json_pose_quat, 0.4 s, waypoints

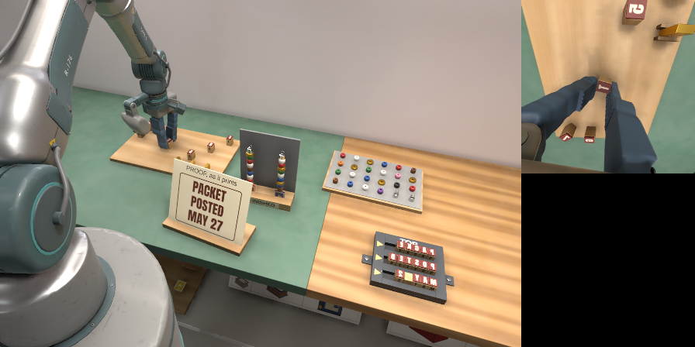R 652 -2 30, -1 0 -100, -86 50 1, 19. Base. Camera -249 -298 686, 76 0 -65, 2 -100 2
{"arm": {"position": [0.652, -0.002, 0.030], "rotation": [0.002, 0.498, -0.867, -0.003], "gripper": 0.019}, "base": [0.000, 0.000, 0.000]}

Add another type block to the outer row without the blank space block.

{"arm": {"position": [0.653, -0.007, 0.068], "rotation": [0.002, 0.498, -0.867, -0.002], "gripper": 0.015}}
